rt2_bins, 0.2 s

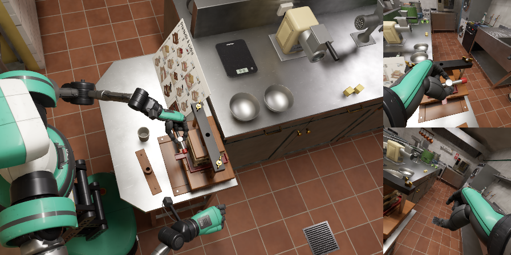R 520 -287 305, 41 20 -89, 91 0 42, 28, tips 15 17 124, 15 77 126, 7 43 74, -10 40 66, -21 39 60. L 484 0 303, 8 -64 -77, -99 -10 -2, 8, tips 15 -30 124, 16 -61 126, 7 -45 62, -10 -43 56, -22 -42 50. Base. Camera 287 -432 1424, 20 37 -90, 95 -30 9

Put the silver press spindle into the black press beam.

0 128 128 128 128 128 128 180 128 128 128 128 128 128 128 128 128 128 128 128 128 128 128 152 128 152 130 126 126 255 128 128 128 128 128 128 128 128 128 128 128 128 128 128 128 128 128 128
